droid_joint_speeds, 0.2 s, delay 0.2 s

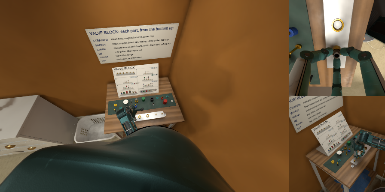R joints -50 -1 107 -30 -79 -132, 336 221 63, 0 0 -100, -100 -1 0, 19, tips 0 -19 152, 15 9 152, -15 9 152. Torso joints 812. Base. Head 20 57. Camera 96 24 844, 51 18 -84, 34 -94 0

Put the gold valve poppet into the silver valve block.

[0.00, 0.01, 0.10, 0.01, -0.10, -0.05, 0.84, 0.000, 0.000, 0.000, 0.000, 0.000, 0.000, 0.000, 0.000, 0.000, 0.000, 0.000, 0.000, 0.00, 0.00, 0.00]
